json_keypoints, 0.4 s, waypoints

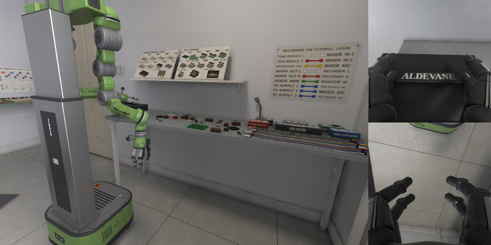R 35 -435 660, 0 0 -100, 98 22 0, 60, tips 18 -38 147, 18 38 147, -18 38 147, -18 -38 147. L 539 87 909, 94 -2 -35, -2 -100 0, 117, tips 18 67 147, 18 -66 147, -18 -71 145, -18 69 146. Base. Camera -655 -1023 1107, 88 42 -24, 44 -90 2
{"right": {"points": [35.2, -434.9, 780.0, -3.6, -443.5, 659.9, 74.6, -426.2, 660.1], "thumb": [18.4, -38.1, 146.6], "index": [18.4, 37.9, 146.8], "middle": [-18.4, 37.9, 146.8], "ring": [-18.4, -37.9, 146.8]}, "left": {"points": [426.2, 89.3, 950.6, 537.6, 18.9, 909.1, 540.0, 155.4, 908.8], "thumb": [18.4, 66.5, 146.6], "index": [18.4, -66.0, 146.8], "middle": [-18.4, -70.9, 145.4], "ring": [-18.4, 68.6, 146.2]}, "base": [0.0, 0.0, 0.000]}

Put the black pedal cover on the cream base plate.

{"right": {"points": [35.2, -434.8, 779.9, -3.5, -443.4, 659.7, 74.7, -426.1, 660.0], "thumb": [18.4, -38.6, 146.6], "index": [18.4, 38.2, 146.8], "middle": [-18.4, 38.2, 146.8], "ring": [-18.4, -38.2, 146.8]}, "left": {"points": [425.8, 89.4, 920.5, 537.2, 19.0, 879.1, 539.6, 155.7, 878.8], "index": [18.4, -66.3, 146.8], "middle": [-18.4, -23.8, 148.5], "ring": [-18.4, 24.2, 148.5]}, "base": [0.0, -0.1, 0.000]}
